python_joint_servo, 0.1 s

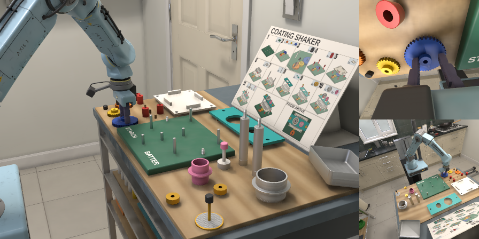R joints -21 40 17 98 -30 51 32, 511 283 895, 0 -1 -100, 0 -100 1, 36. Torso joints 499. Camera 201 -891 1367, 36 85 -38, 92 -40 -2
arm.servo_j([-0.363, 0.705, 0.293, 1.716, -0.518, 0.893, 0.562])
arm.gripper.move(0.036)
torso.move(0.499)

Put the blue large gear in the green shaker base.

arm.gripper.move(0.000)
